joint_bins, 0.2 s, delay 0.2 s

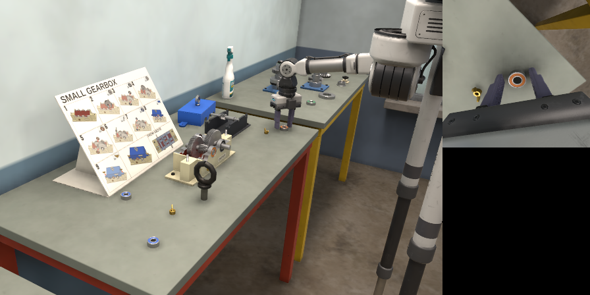R joints 100 86 -102 89 86 -78 -142, 549 -460 19, 0 -1 -100, -74 -67 1, 48. Torso joints 595. Base. Camera 360 1086 569, 25 -88 -40, -96 -29 5

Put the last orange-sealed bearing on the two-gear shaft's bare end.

128 128 128 128 128 128 128 105 128 128 128 128
